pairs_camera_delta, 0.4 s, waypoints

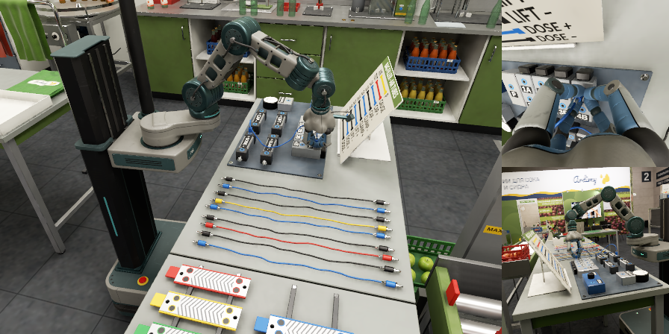R 235 -86 1245, 8 63 77, -85 45 -28, 5, tips 0 -15 154, 8 0 153, 0 9 153, -21 0 157. Base. Camera 1584, -1 -81 -59

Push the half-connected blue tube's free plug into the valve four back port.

position x=+0 y=+8 z=+8 rotation rx=-0.5 ry=-0.2 rz=+0.6 grip=-5 thumb thumb_x=+0 thumb_y=+18 thumb_z=-10 index index_x=-23 index_y=+0 index_z=-17 middle middle_x=+0 middle_y=-23 middle_z=-17 ring ring_x=+36 ring_y=+0 ring_z=-23 | base forward=+0 left=+0 turn_left=+0.0
